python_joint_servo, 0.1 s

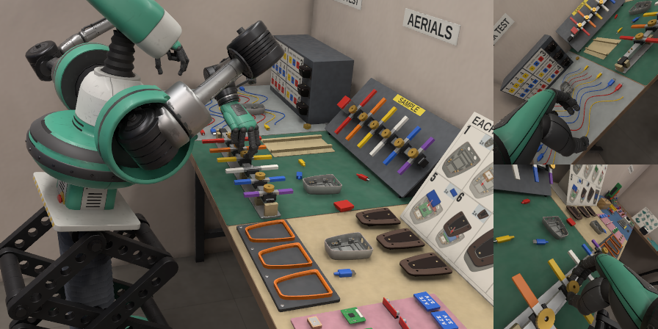R joints 136 -1 -116 99 113 -99 165, 419 7 73, 1 0 -100, 18 -98 0, 17, tips 14 32 123, 24 64 124, 6 63 124, -10 43 56, -22 42 51. L joints 119 109 -82 105 108 -80 -27, 399 500 173, 0 1 -100, -90 43 0, 50, tips 15 -14 125, 24 -79 125, 7 -80 125, -10 -40 66, -21 -39 59. Torso joints 165. Base. Camera -244 -1181 670, 45 79 -42, 88 -48 4
right.servo_j([2.380, -0.019, -2.022, 1.720, 1.965, -1.725, 2.885])
right.gripper.move(0.017)
right.move_thumb(0.014, 0.032, 0.123)
right.move_index(0.024, 0.064, 0.124)
right.move_middle(0.006, 0.063, 0.124)
right.move_ring(-0.010, 0.043, 0.056)
right.move_little(-0.022, 0.042, 0.051)
left.servo_j([2.073, 1.894, -1.436, 1.831, 1.885, -1.399, -0.476])
left.gripper.move(0.050)
left.move_thumb(0.015, -0.014, 0.125)
left.move_index(0.024, -0.079, 0.125)
left.move_middle(0.007, -0.080, 0.125)
left.move_ring(-0.010, -0.040, 0.066)
left.move_little(-0.021, -0.039, 0.059)
torso.move(0.165)
base.move(0.000, 0.000, 0.000)

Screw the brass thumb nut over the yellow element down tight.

right.servo_j([2.378, -0.017, -2.022, 1.716, 1.967, -1.726, 2.879])
right.gripper.move(0.002)
right.move_thumb(0.017, 0.047, 0.118)
right.move_index(0.022, 0.056, 0.122)
right.move_middle(0.006, 0.057, 0.122)
right.move_little(-0.021, 0.041, 0.051)
left.move_little(-0.021, -0.039, 0.060)
